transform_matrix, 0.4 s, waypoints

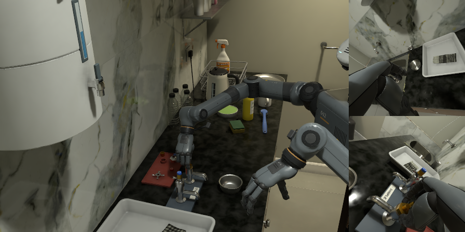R 628 -253 967, 0 -1 -100, 49 87 -1, 11, tips 16 27 123, 25 63 124, 6 44 72, -13 40 65. L 524 306 1208, 0 0 -100, -100 0 0, 96, tips 17 13 122, 29 -106 123, 6 -107 125, -18 -107 121. Base. Camera 891 1051 1895, -15 -88 -46, -98 19 -5
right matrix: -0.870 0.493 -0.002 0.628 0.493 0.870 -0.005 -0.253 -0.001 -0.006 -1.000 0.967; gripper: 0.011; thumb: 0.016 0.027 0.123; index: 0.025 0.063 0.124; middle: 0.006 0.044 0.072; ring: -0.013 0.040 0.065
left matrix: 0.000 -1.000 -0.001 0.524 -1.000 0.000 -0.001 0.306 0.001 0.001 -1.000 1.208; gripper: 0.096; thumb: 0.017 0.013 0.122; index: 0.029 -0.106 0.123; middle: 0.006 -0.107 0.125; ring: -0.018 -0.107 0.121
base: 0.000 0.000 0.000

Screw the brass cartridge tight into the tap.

right matrix: -0.542 0.840 0.002 0.628 0.840 0.542 -0.003 -0.256 -0.003 0.000 -1.000 0.968; gripper: 0.000; thumb: 0.020 0.052 0.114; index: 0.023 0.037 0.112; middle: 0.006 0.044 0.068; ring: -0.013 0.040 0.060
left matrix: 0.000 -1.000 -0.001 0.524 -1.000 0.000 0.000 0.306 0.000 0.001 -1.000 1.208
